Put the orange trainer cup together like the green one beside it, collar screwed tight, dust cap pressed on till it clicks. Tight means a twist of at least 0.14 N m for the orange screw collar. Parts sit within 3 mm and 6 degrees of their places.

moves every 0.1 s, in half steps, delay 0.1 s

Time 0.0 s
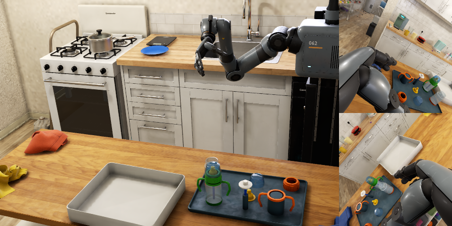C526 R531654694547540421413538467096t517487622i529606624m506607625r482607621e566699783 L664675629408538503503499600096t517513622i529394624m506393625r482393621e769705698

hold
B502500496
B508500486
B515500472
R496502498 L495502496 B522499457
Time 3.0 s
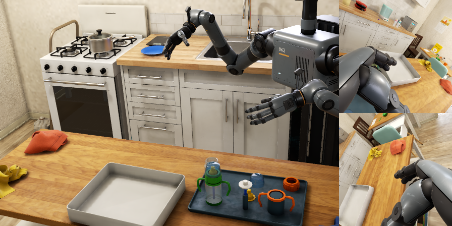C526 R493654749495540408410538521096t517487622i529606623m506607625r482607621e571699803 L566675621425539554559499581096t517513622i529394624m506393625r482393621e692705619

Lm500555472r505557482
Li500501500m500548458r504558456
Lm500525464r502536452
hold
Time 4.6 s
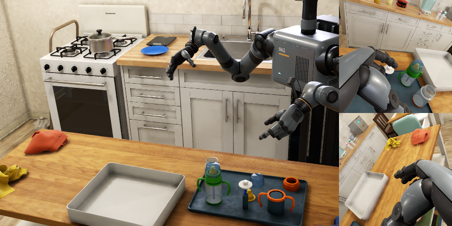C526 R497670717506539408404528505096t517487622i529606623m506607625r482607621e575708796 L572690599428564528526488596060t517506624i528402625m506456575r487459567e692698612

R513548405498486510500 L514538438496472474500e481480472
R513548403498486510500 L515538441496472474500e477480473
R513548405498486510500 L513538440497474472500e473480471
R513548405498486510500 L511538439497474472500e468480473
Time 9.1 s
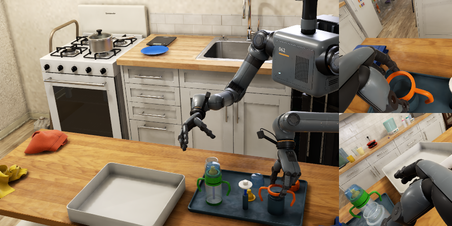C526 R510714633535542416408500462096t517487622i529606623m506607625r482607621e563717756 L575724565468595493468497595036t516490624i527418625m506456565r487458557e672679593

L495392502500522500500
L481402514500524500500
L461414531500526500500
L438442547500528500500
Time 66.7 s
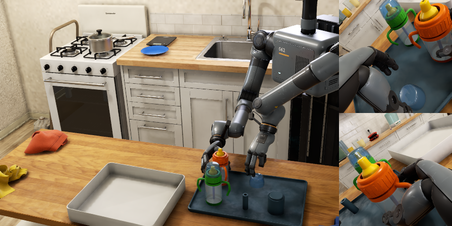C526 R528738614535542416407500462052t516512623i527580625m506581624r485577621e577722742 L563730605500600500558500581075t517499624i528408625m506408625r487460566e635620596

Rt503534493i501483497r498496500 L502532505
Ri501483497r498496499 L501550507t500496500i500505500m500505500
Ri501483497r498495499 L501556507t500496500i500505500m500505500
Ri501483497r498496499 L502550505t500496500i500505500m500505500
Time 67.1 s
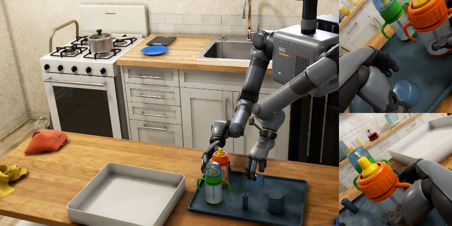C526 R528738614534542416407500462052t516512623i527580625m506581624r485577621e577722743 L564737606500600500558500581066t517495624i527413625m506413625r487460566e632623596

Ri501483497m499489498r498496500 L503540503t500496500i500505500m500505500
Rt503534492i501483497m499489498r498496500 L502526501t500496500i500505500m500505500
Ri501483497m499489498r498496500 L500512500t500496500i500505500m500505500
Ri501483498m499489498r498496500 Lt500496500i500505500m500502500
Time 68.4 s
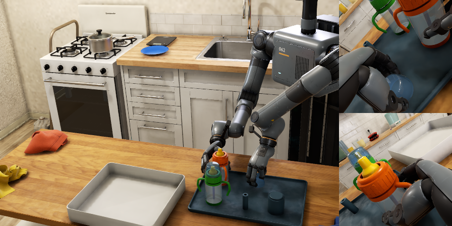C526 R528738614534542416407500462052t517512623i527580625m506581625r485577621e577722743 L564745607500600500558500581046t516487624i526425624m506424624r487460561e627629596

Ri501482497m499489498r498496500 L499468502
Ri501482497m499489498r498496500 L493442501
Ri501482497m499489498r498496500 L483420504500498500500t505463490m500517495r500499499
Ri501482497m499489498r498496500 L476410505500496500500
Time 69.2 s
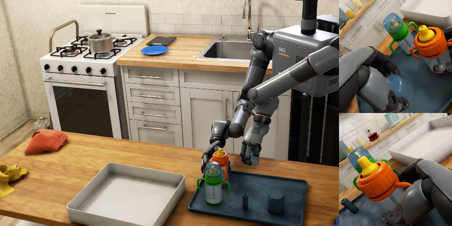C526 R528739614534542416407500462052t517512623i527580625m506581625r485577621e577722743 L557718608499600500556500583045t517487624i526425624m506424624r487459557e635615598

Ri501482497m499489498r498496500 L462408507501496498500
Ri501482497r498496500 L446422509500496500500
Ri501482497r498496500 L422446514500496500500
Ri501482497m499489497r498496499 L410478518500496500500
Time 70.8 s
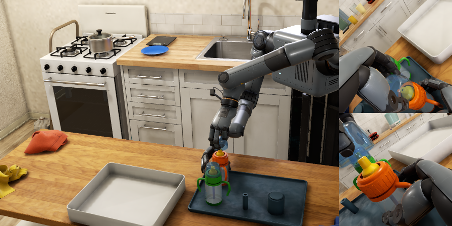C526 R528738614534542416407500462052t517512623i527580625m506581625r485577621e577722743 L530705613500600500550500586045t517487624i526425624m506424624r487458557e617615608

Ri501482497r498496500 L498526504501500498500
Ri501482497r498496500 L497524501
Ri501482497r498496499 L498520499
Ri501482497r498496499 L501518498t504467492i499516497m500516495r500499500
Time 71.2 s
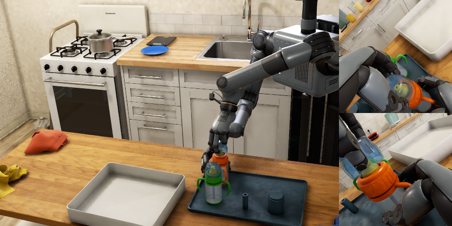C526 R528738614534542416407500462052t517512623i527580625m506581625r485577621e577722743 L529710613501600500550499586046t517487624i526425624m506424625r487458557e615618608

Ri501482497r498496499 L502516501t504472494i499513497m500514496
Ri501482497r498496500 L500514500t503478496i499510498m500512497r500500501
Ri501483497r498496500 L499514502t502483498i500507499m500510498r500501502
Ri501482497m499489497r498496500 L499516502t501488499i500505500m500507499r500501503
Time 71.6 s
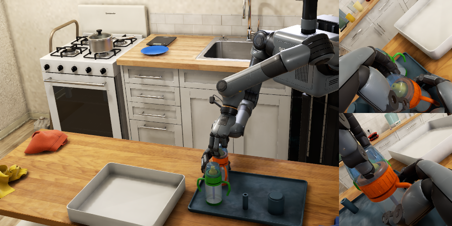C526 R528738614534542416407500462052t516512623i527580625m506581625r485577621e577722743 L529713613500600500550500586047t518488624i526425624m506423625r487458557e614619608

Ri501482497m499489497r498496500 L501522503t501492500i500503500m500505499r500501503
Ri501482497m499488497r498496499 L502528501
Ri501482497m499488498r498495499 L502534501i500503500r500501503
Rt504533493i501482497m499488498r498495499 L501538503t500490499
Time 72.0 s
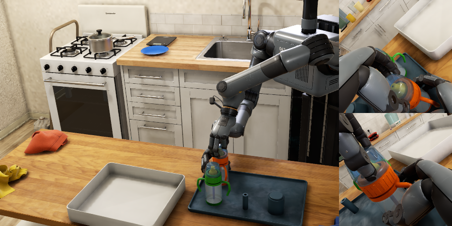C526 R529738614534542416407500462052t516512623i527580625m506582625r485577621e577722743 L529714613499600500550501586051t517490624i526424625m506423624r487459561e613620608

Ri501482497m499488498r498496500 L501534503t500489499i500505499
Ri501482497m499488497r498496500 Lt499488499i500506499m500508499
Ri501482497m499489497r498496500
Ri501482497r498496500 Lt501486499i500506499m500509498
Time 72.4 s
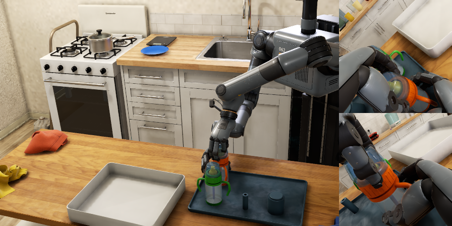C526 R529738614534542416407500462052t516512623i527580625m506581625r485577621e577722743 L529717613500600500550500586051t517490623i526424624m506421625r487460563e612622608

Ri501483498m499489498r498496500
Ri501483498m499489498r498496499 L502508501t501484499i499507499m500510498r500499499
Ri501483498m499489498r498496499 L504502502
Ri501482497m499489498r498496500 L504498502t501482498i499508499m500511498
Ri501483497m499489498r498497500 L501496503
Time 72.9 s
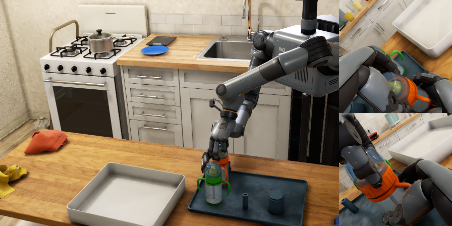C526 R529738614534542416407500462052t516511623i527580625m506581625r485577621e577722743 L529717613500600500550500586050t517489623i526424624m506421624r487459562e613621608

Ri501483497m499489498r498496500 L501494503t501480498i499510499m500512498r500500499
Ri501483497r498496500
Ri501483497r498496500 L502494501t501478497i499511498m500514497
Ri501483497r498496499
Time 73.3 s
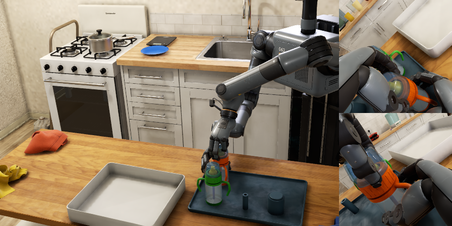C526 R528738614534542416407500462052t516511623i526579625m506581625r485577621e577722743 L529717613500600500551500586050t517489624i526424625m506421625r487459561e613621608

Ri501484497r498496499 Lt502476497i499512498m500515496r500500499
Ri501484497r498496500
Rt503528495i500487498m499492498r499497500 L499498502502498501500t501479497i499510498m500513497
Rt501511500i501495500m500497500r499499500 L501498503502492501500t500492499i500504499m500505499
Rt500499500i500501500m500501500r500500499 L502496501500486500500t500501500i500499500m500499500r500500501
Rt500499500r500501500 L500492500500490500500t500501500i500499500m500499500
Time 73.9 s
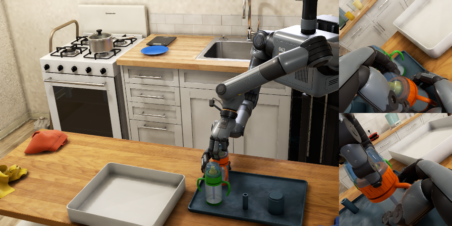C526 R528738614534542416408500462053t516510624i526579625m506581625r485577621e577722743 L529717613500600501548499588051t517489624i526424625m506421625r487459560e613621608

Rt500499500i500502500m500502500r500502500 L499484502t501501500i500498500m500499500
Rt500499500i500502500m500502500r500503500 L500470500501498503500t501502500i500498500m500498500
Rt500496500i500505500m500505500r499506500 L503456499502496505500t500504500i501494500m500495500
R499496506t501492500i501510500m500510500r499512500 L507438499503494508500t500509500i501488500m500490500r500501503
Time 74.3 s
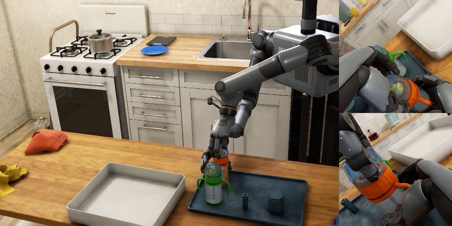C526 R528739614535542416407500462058t516508624i527582625m506583625r485579621e577722743 L529713613499600501544500590055t517492624i526421625m506419625r487459561e613620609

R495492515t501489500i501514500m500514500r499515500 L510420498505492513500t500512500i502484500m500486500r500501504
R490484528t500487500i501516500m500516500r498517500e482498531 L525414498508490521500t500508500i501488500r500501504e563454486
R484478541t500491499i501508500r499512500e474494545 L543418497510486526500r500500503
R479468554i500504499m500504499 L567436496510484526500
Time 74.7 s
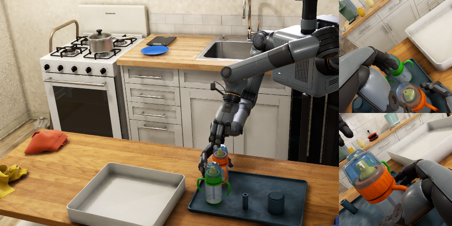C526 R527737617534542416407500462086t517496624i528598625m506598625r483596621e575722746 L531698613489599504539500592082t517503624i528405625m506405625r487460565e623612606

R474460565 L584452493510484526500
R472454569 L584466493509486524500
R473448567 L572474494507490518500
R475446563 L543484497504494511500
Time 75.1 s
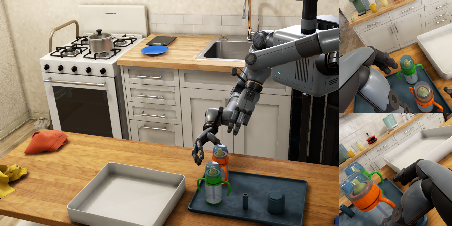C526 R522728630534542416407500462092t517491623i528598626m506602624r482602621e570720759 L547686612468594509528500596084t517504624i528403625m506403625r487460566e645607601

R476450560
R477458549
R481468538
R491482520
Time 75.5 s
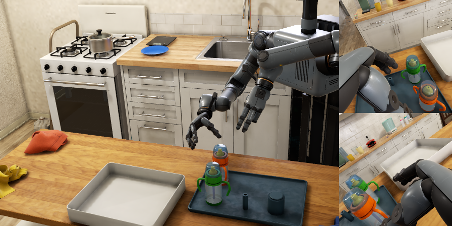C526 R517717643534542416407500462092t517491623i528598626m506602624r482602621e565715771 L552684612463592510526500597084t517504624i528403625m506403625r487460566e653607599

L503500499
hold
hold
hold
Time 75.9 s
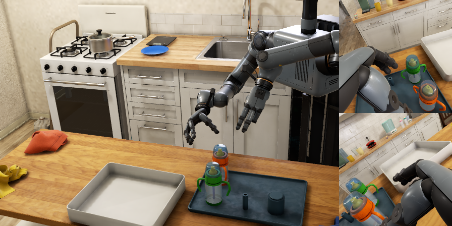C526 R516715646534542416407500462092t517491623i528598626m506602624r482602621e564714773 L552684611464593510526499597084t517504624i528403625m506403625r487460566e653607599

hold
hold
hold
hold
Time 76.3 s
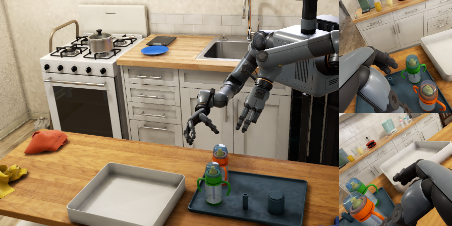C526 R515715646534542416407500462092t517491623i528598626m506602624r482602621e564714773 L552684611464593510526499597084t517504624i528403625m506403625r487460566e653607599

hold
L500500500
hold
hold
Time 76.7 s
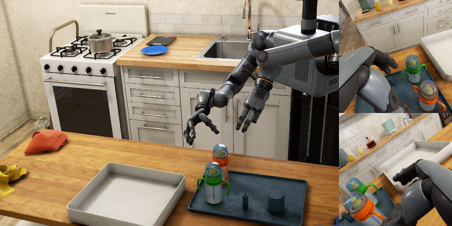C526 R515715645534542416407500462092t517491623i528598626m506602624r482602621e564714773 L552684611464593510526499597084t517504624i528403625m506403625r487460566e653607599

hold
hold
hold
hold
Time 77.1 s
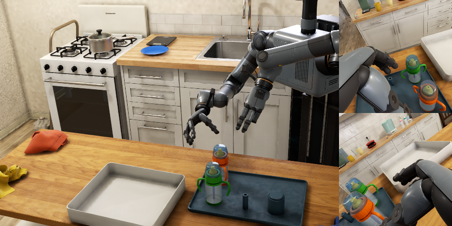C526 R515715645534542416407500462092t517491623i528598626m506602624r482602621e564714773 L552684611464593510526499597084t517504624i528403625m506403625r487460566e653607599

done
